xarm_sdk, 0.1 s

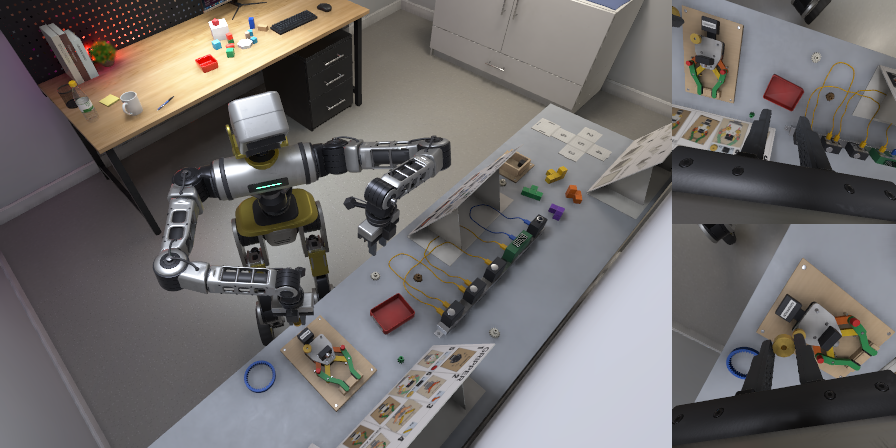R 435 -2 152, 0 0 -100, 23 97 0, 25. L 372 254 340, 0 0 -100, -54 84 0, 31. Base. Camera 1029 25 1303, -62 11 -78, 24 97 -5
right.set_servo_cartesian([434.8, -2.1, 152.2, -179.9, 0.1, 166.8])
right.set_gripper_position(191)
left.set_servo_cartesian([372.2, 253.8, 340.3, -179.8, -0.1, -147.4])
left.set_gripper_position(240)
base.move(0.0, 0.0, 0.0)

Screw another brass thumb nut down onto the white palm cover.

right.set_servo_cartesian([442.3, 28.9, 129.2, -179.9, 0.1, 188.8])
right.set_gripper_position(0)
left.set_servo_cartesian([369.5, 260.4, 346.3, -180.1, -0.2, -147.4])
base.move(-0.1, 0.0, 0.0)
